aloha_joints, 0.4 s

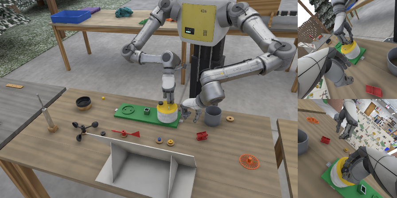R joints 49 27 -72 118 21 -83 69, 534 50 120, -1 1 -100, 91 42 -1, 15, tips 16 34 134, 26 67 135, 7 64 134, -11 44 64. L joints 60 57 -64 92 112 -62 -61, 627 216 131, -1 0 -100, 12 99 0, 33, tips 15 -26 134, 26 -75 135, 7 -75 136, -11 -44 71. Torso joints 792. Base. Camera 1369 546 847, -64 -50 -59, -57 82 -7
[1.042, 0.997, -1.123, 1.606, 1.950, -1.082, -1.066, 0.32, 0.015, -0.026, 0.134, 0.026, -0.075, 0.135, 0.007, -0.075, 0.136, -0.011, -0.044, 0.071, 0.862, 0.468, -1.263, 2.060, 0.361, -1.454, 1.206, 0.14, 0.016, 0.034, 0.134, 0.026, 0.067, 0.135, 0.007, 0.064, 0.134, -0.011, 0.044, 0.064, 0.792, 0.000, 0.000, 0.000]

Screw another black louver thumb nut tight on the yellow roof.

[1.042, 0.996, -1.122, 1.603, 1.951, -1.083, -1.069, 0.32, 0.015, -0.026, 0.134, 0.026, -0.075, 0.135, 0.007, -0.075, 0.135, -0.011, -0.044, 0.072, 0.834, 0.359, -1.252, 2.017, 0.253, -1.693, 1.418, 0.00, 0.020, 0.068, 0.119, 0.023, 0.050, 0.129, 0.006, 0.051, 0.128, -0.011, 0.045, 0.061, 0.792, 0.000, 0.000, -0.001]
